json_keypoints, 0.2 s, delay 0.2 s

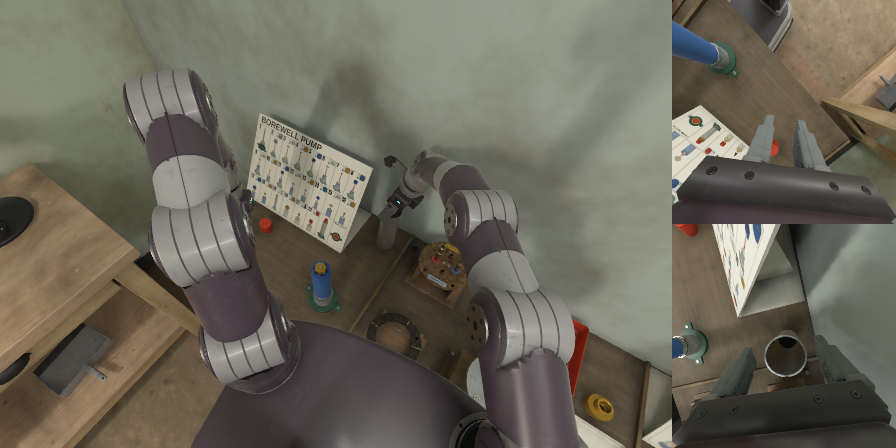R 581 106 196, 8 29 -95, 97 -25 1, 82. L 307 437 248, -14 -7 -99, -42 91 -1, 29. Base. Head 24 56. Camera 8 32 931, 51 23 -83, 41 -91 0
{"right": {"points": [571.5, 70.7, 310.0, 531.8, 118.7, 195.4, 630.9, 93.1, 196.0]}, "left": {"points": [324.2, 445.4, 366.0, 296.6, 459.1, 247.4, 317.5, 414.3, 247.7]}, "base": [0.0, 0.0, 0.000], "head": [0.419, 0.977]}

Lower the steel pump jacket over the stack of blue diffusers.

{"right": {"points": [570.9, 70.7, 286.8, 531.3, 118.9, 172.2, 630.4, 93.2, 172.9]}, "left": {"points": [324.3, 445.4, 366.0, 296.7, 459.1, 247.4, 317.6, 414.3, 247.7]}, "base": [0.0, 0.1, 0.000]}
